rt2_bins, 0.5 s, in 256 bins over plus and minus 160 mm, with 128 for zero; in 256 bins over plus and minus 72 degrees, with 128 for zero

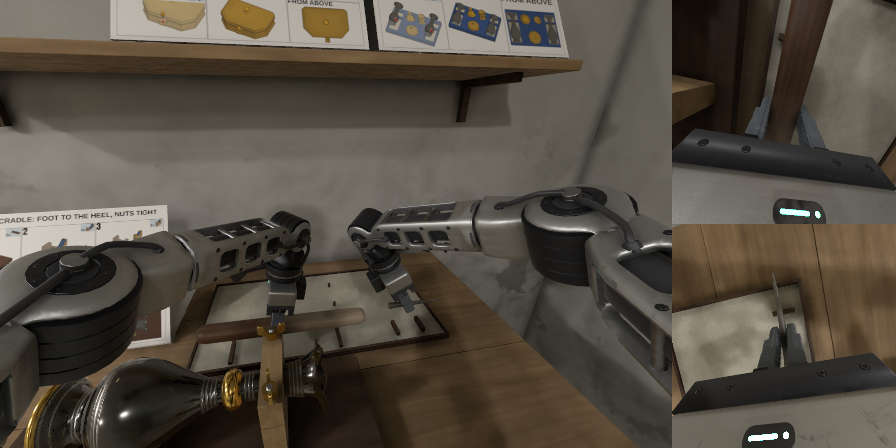R 567 -257 76, 0 -46 -89, -100 -1 0, 10. L 565 23 64, -1 19 -98, 100 0 -1, 36. Base. Camera 132 -18 464, 90 -17 -39, -19 -98 0

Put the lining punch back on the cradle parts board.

0 129 127 119 128 128 128 254 128 128 125 128 128 128 254 128 128 128
